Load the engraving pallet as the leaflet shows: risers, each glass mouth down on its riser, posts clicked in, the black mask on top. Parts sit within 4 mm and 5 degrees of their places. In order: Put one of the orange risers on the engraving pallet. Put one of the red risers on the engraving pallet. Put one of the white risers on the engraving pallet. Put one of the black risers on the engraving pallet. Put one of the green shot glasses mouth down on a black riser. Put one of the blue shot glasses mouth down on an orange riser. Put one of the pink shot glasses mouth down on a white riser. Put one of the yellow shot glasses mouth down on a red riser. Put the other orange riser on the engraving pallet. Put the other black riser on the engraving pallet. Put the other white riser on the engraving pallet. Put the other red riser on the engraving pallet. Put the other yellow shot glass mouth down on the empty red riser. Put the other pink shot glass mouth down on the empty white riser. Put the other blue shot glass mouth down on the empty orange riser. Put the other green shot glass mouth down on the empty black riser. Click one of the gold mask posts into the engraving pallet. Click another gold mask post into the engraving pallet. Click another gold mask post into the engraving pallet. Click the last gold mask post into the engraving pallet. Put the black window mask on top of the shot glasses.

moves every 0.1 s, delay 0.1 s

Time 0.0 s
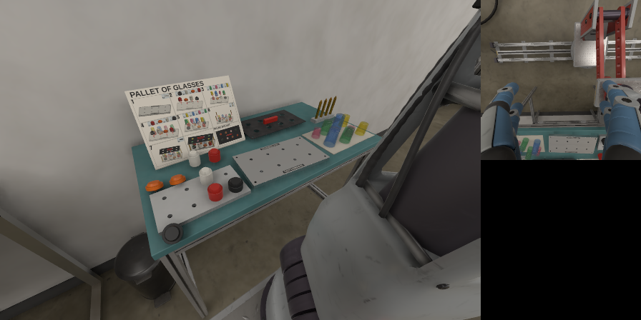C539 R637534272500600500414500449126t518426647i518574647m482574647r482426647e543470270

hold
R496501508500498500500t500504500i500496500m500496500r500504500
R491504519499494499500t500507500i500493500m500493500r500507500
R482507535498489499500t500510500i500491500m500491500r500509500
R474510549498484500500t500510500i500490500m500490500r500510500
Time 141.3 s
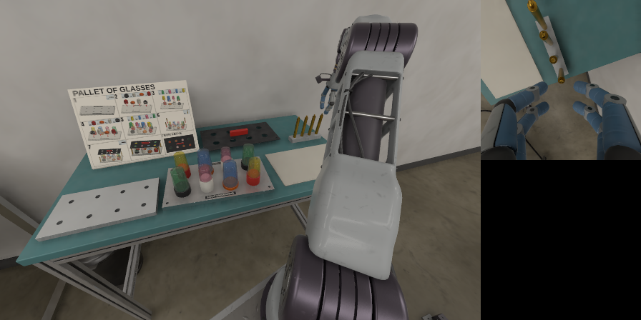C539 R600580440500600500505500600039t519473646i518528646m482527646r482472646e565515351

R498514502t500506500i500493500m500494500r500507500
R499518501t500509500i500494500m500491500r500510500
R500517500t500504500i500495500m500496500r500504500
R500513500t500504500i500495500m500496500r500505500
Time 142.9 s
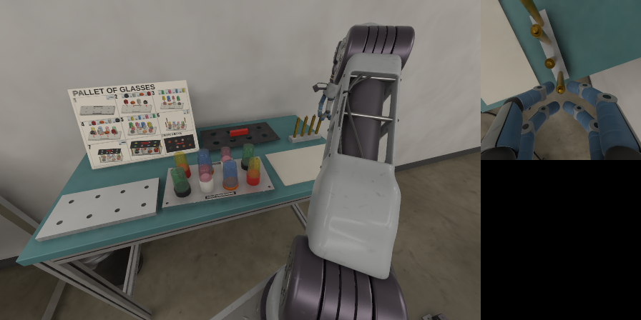C539 R599589440500600500505500600018t519483647i518517647m482509646r482491647e565517352

Rm500495500r500504500
Rt500512495i500482493m500484492r500516491
Rt500501500i500499500m500498500r500502500
Rt500499500i500501500m500498499r500502499
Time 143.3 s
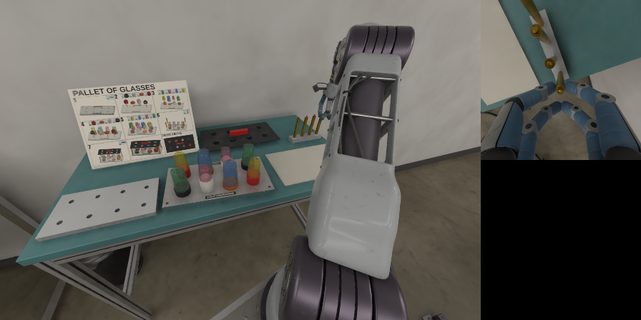C539 R599589440500600500505500600010t519487645i518512645m482506646r482495646e565517352

Rt500512495i500483493m500479489r500520489
Rt500525487i500466480m500463474r500537474
Rt500530482i500459471m500457464r500543464
R500499500
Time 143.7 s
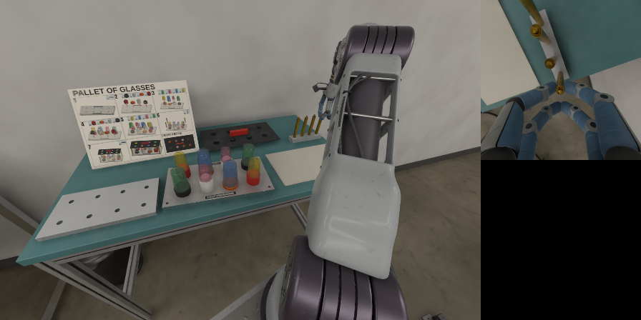C539 R599590440500600500505500600007t519488645i518511645m482505646r482495646e565517352

R500493500
R499486498
R496478491
R492473481
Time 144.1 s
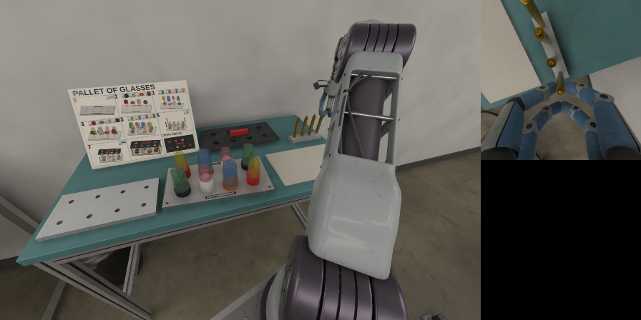C539 R599586439500600500505500600007t519489645i518511645m482505646r482496646e565516352

R486478467
R481488457
R478494452
R476498452
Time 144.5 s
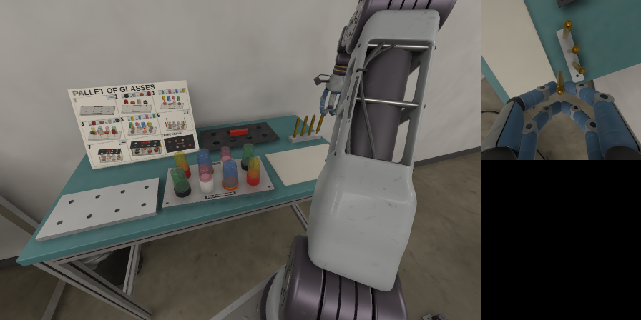C539 R592578424500600501505499600007t519489645i518511645m482505646r482496646e560500339

R474499453499500500500
R473500455
R472500456
R470500456
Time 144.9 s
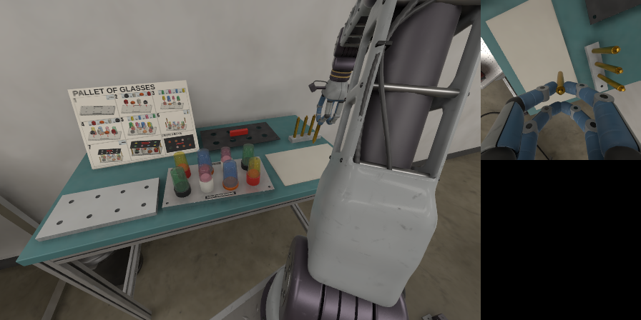C539 R581578404500600501505499600007t519489645i518511645m482505646r482496646e552485322

R468500457
R467500459
R466500460
R465500461
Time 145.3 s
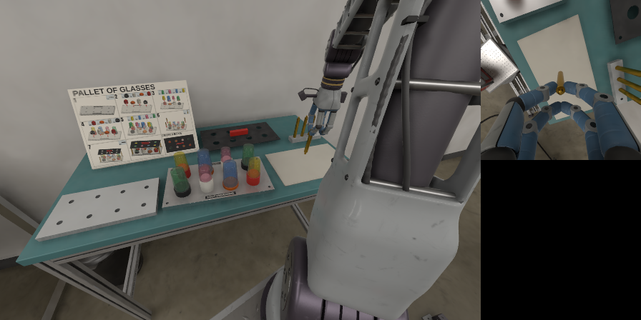C539 R567579385501600500505500600007t519489645i518511645m482505646r482496646e544476305

R463500462
R462500463
R461501464
R460502466
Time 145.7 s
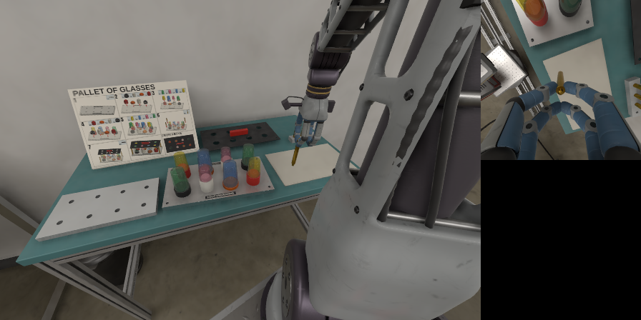C539 R550579369501600500505500600007t519489645i518511645m482505646r482496646e537471289

R460503467
R461505469
R470509478
R482511488
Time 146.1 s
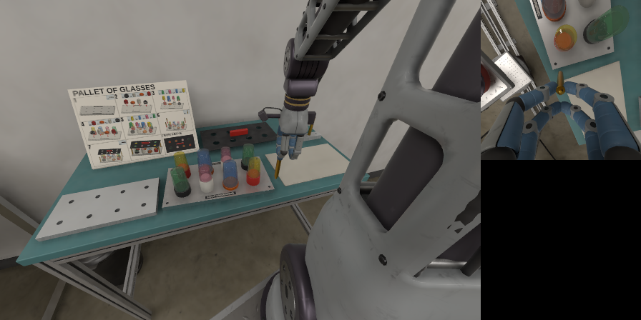C539 R533581355501600500505500600007t519489645i518511645m482505646r482496646e533469275

R492510495
R497507498
hold
R500501500
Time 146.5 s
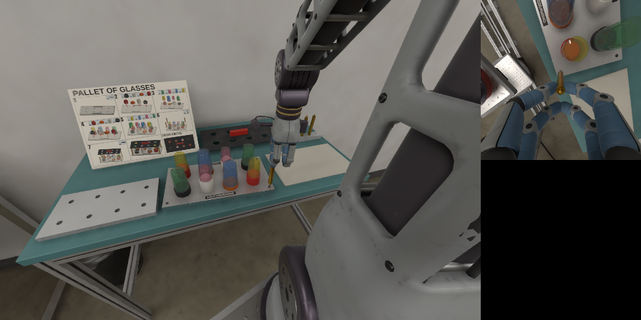C539 R530585352500600500505500600007t519489645i518511645m482505646r482496646e533469274

hold
hold
hold
R501504501
R501508501
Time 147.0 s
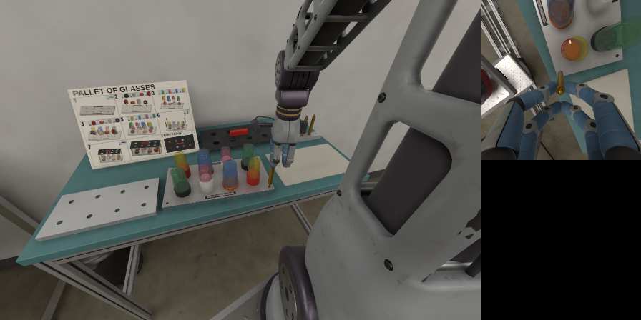C539 R530585353500600500505500600007t519489645i518511645m482505646r482496646e533469274

R500509501
R499508500
R500508500
R500506500
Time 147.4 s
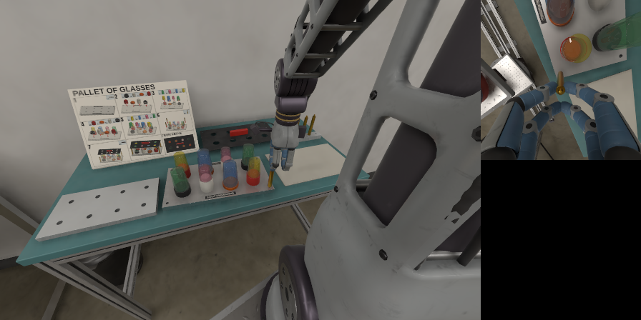C539 R530589353500600500505500600007t519489645i518511645m482505646r482496646e533469277

R500503500
R500503500
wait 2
R500505500
R500507500
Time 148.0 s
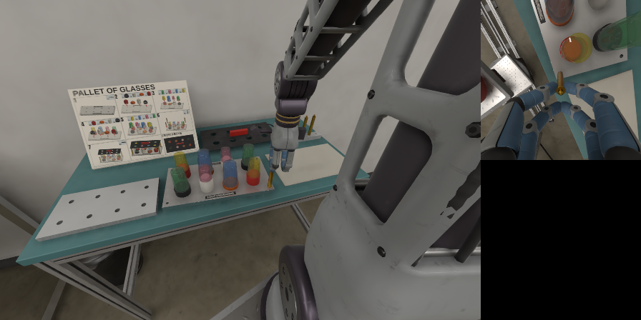C539 R530590353500600500505500600007t519489644i518511645m482505646r482496646e533469278

R500508499
R500508499
R500506499
R500502500
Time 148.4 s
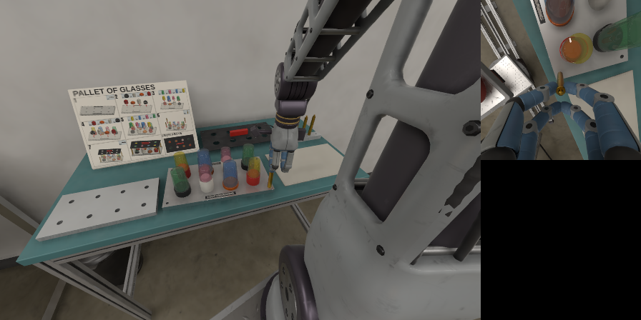C539 R530591353499600500505500600006t519489644i518511644m482505646r482496646e533469279

R500499500
R501497500
hold
hold
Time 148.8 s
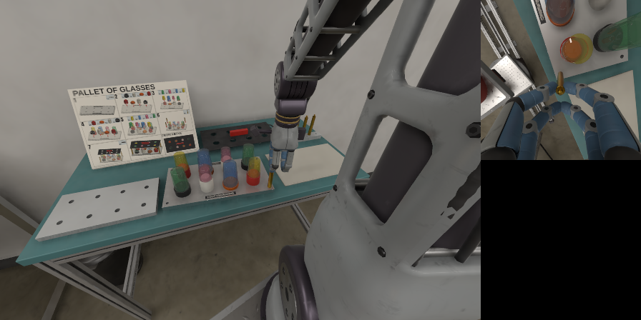C539 R530590353500600500505500600007t519489644i518511644m482505646r482496646e533469278

Rt499522488i500468481m500466476r500534476
R500497500t500508497i500488495m500487494r500513494
Rt500499500i500499500m500499500r500501500
Ri500500499m500501500r500499500
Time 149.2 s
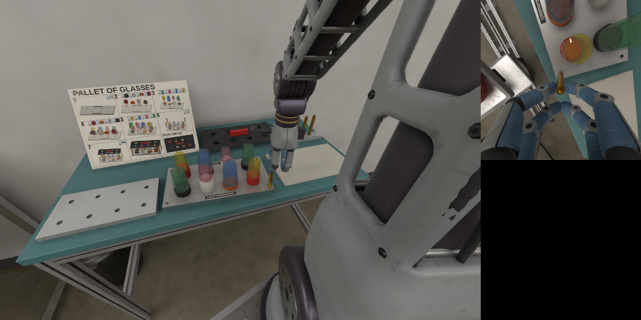C539 R530590353500600500505500600009t519487645i518512645m482505646r482495646e533469278

Rt500500499i500500499
Rt500500499i500500499m500500499r500500499
R500498500t500498499i500502499m500502499r500498499
R500495500t500493501i500507501m500507500r500493500
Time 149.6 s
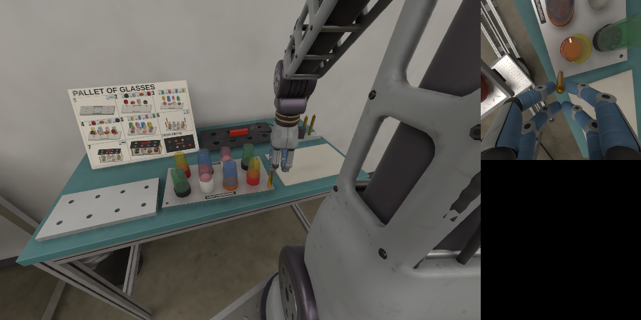C539 R530589353500600500505500600013t519485645i518514645m482507646r482493646e533469278

R501482500t500491501i500508501m500511500r500489500
R503469503t500494502i500506502m500511501r500489501
R510465514t499499501i500502501
R519470527
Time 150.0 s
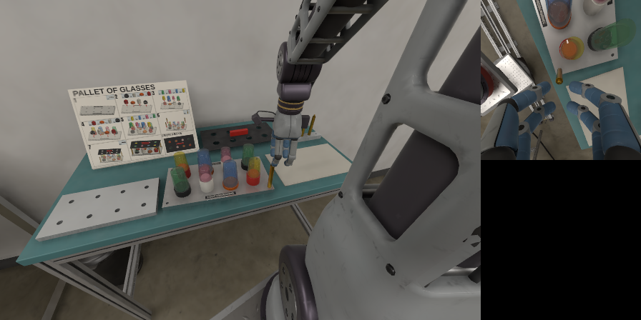C539 R531580354500600500505500600028t519477646i518521646m482518647r482482646e533469273

R526480537t500502500i500499500
R529490541m500501500
R530497543t500501500
R530499543
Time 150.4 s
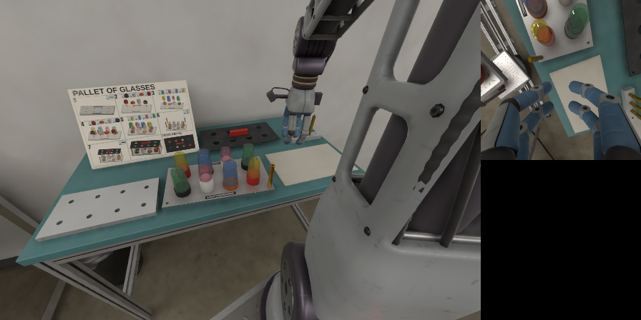C539 R542572370500600500505500600026t519479646i518521646m482520647r482480647e534470283

R530501544
R531502543
R531503543
R530502543
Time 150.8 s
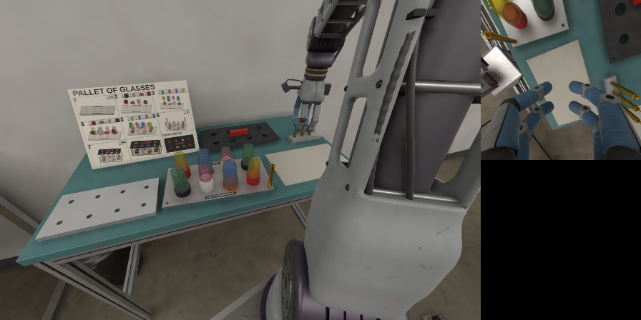C539 R556572389500600499505501600025t518479646i518520646m482521647r482480647e539474301

R530502543
R531502543
R530502543
R530502543
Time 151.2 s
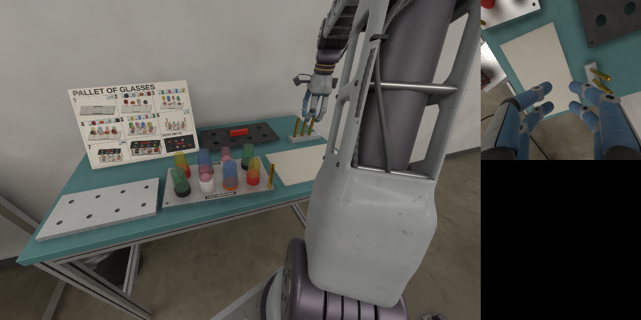C539 R569573408500600499505501600025t518479646i518520646m482521647r482480647e546482319

R530503543
R531504542
R530505542
R528508540
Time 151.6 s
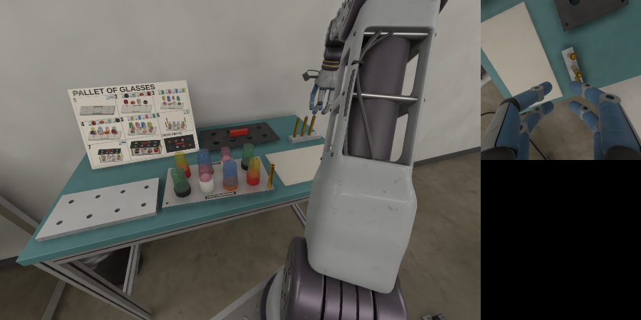C539 R582574427500600499505501600025t518479646i518520646m482521647r482480647e554495336

R519511528
R510513515
R504510506
R501507502
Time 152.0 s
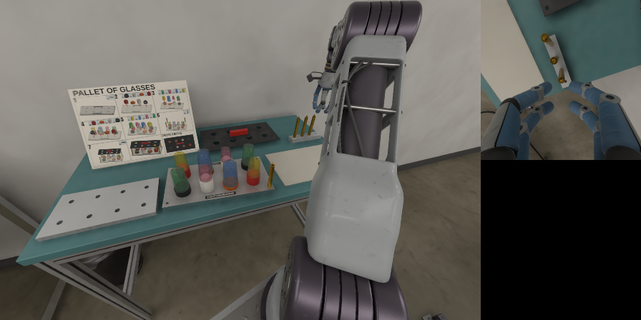C539 R590579437500600500505500600025t518479646i518520646m482521647r482480647e560508348

hold
R500501500
hold
hold
R499507499t500503500i500497500m500497500r500502500
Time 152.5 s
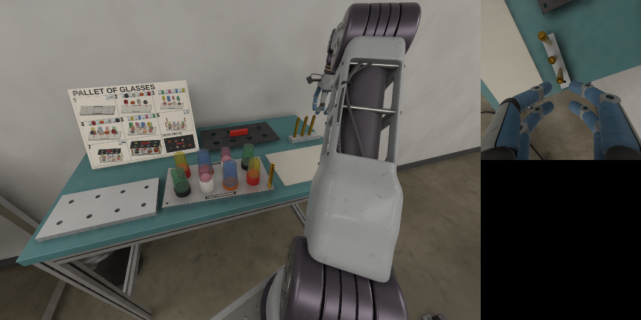C539 R590580438500600500505500600025t518479646i518520646m482521647r482480647e560509348

R499514499t500504499i500494499m500493498r500507498
R500518500t500514494i500480492m500478491r500522491
R500517500t500501500i500500501m500499500r500500501
R500513500m500506502r500494502
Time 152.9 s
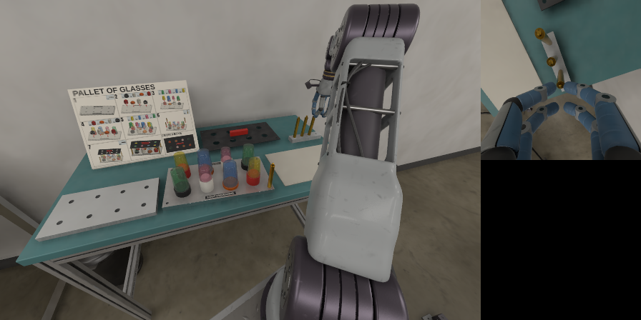C539 R590586437500600500505500600004t518489643i518509643m482507642r482493642e560509349

R500510499t500493504i500511505m500510504r500490504
R500511499t500497502i500512506
R500510499i500514507
Rt500501500i500515508
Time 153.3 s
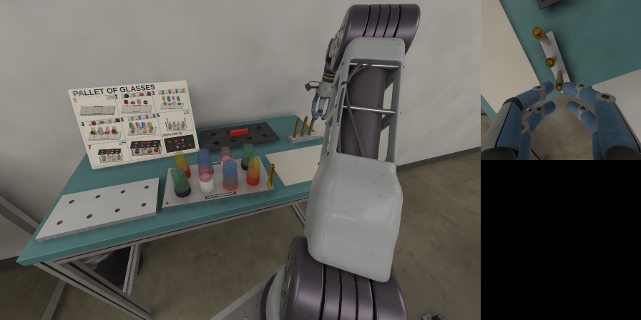C539 R589588437499600500505500600017t518482647i518515645m482517647r482483647e560509349

Ri500502501
Ri500497499
Ri500495498
hold
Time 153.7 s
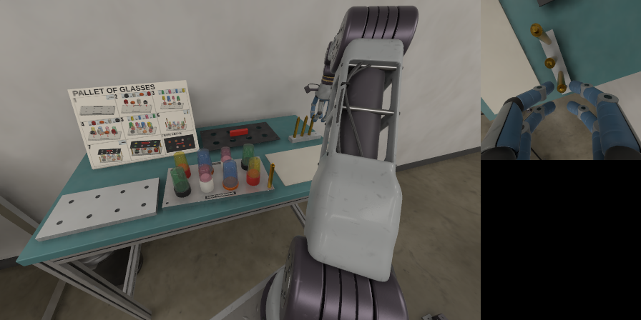C539 R590590437500600500505500600022t518483647i518520648m482517647r482483647e560510349

R499499500
hold
hold
hold
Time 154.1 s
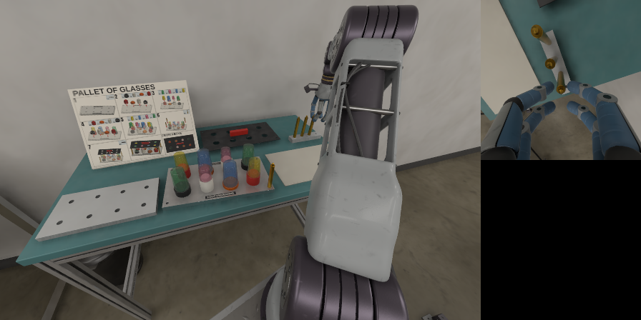C539 R589589437500600500505500600019t518483647i518518647m482517647r482483647e560510349

hold
Rt500505500i500496500m500496500r500504500
Rt500506500i500494500m500495500r500506500
Rt500506500i500494500m500495500
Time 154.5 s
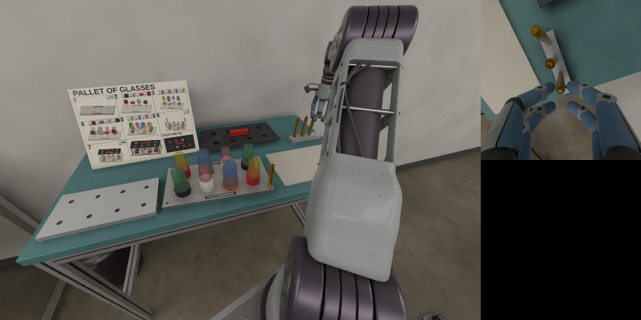C539 R589589437500600500505500600015t518485647i518516647m482516647r482485647e560510349

Ri500497500m500495500r500506500
Rt500501499i500499499m500495500r500506500
Rm500495500r500506500
Rm500494500r500505500
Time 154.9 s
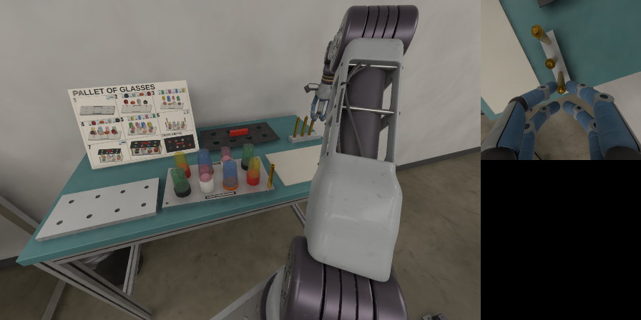C539 R589589437500600500505500600012t518487647i518515647m482510647r482492647e560510349

Rt500507497i500490496m500492496r500508496
Rt500519491i500473487m500476486r500524485
Rt500526486i500464479m500468478r500533477
R500496500t500526486i500465479m500468478r500532477
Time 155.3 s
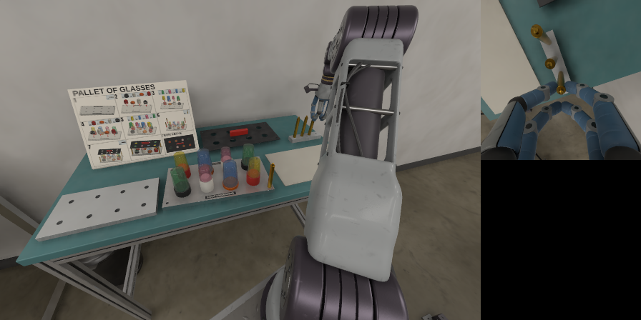C539 R589589437500600500505500600008t518489646i518513646m482506646r482496646e560510349

R500489500i500465479
R499481493r500532478
R496474481
R492473468t500526485i500463477m500467477r500534476
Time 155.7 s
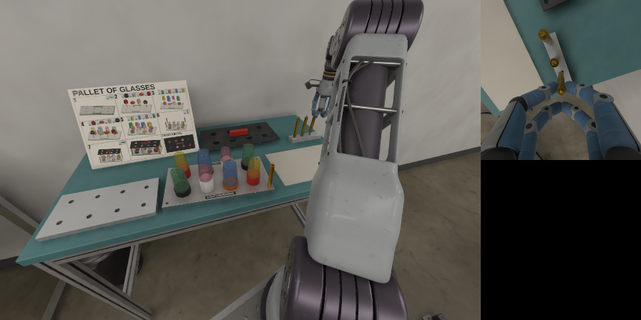C539 R589584435500600500505500600007t518490646i518513646m482505645r482496645e559508347

R487480458t500529482i500459472m500463472r500537471
R482489452t500532479i500456468m500460468r500540467
R478495451
R473498454
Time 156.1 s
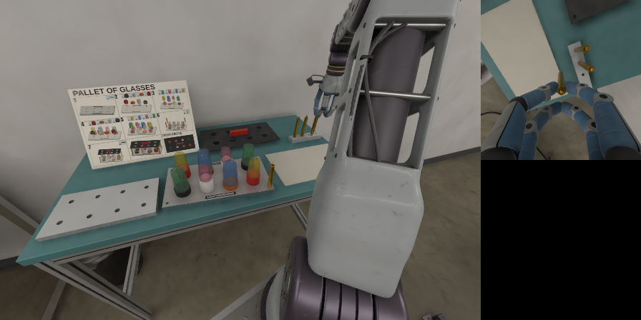C539 R583577416500600500505500600006t518490646i518513646m482505645r482496645e554492332

R468500457
R462501462
R458502467
R454502473
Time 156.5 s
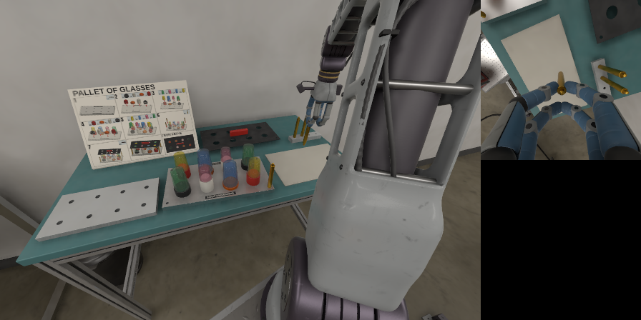C539 R568577398500600500505500600006t518490646i518513646m482505645r482496645e546480315

R452502479
R449502485
R448503491
R447504496
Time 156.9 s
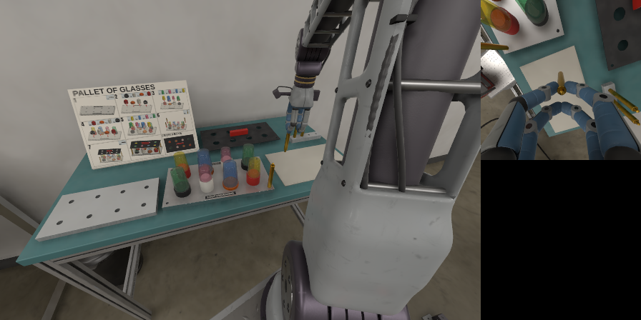C539 R546578390501600500505500600006t518490646i518513646m482505645r482496645e538475305

R447505501
R455508503
R468512504
R482511502
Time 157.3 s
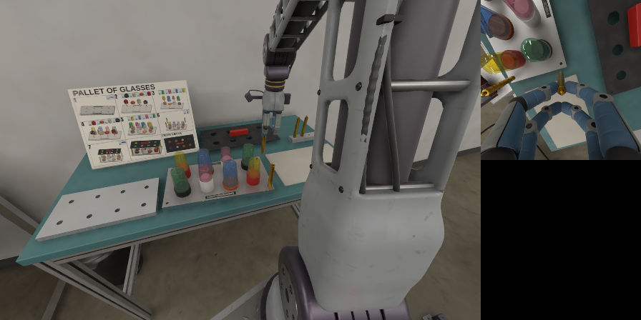C539 R526581390501600500505500600006t518490646i518513646m482505645r482496645e531475306

R493509501
R499505500
R500503500
hold
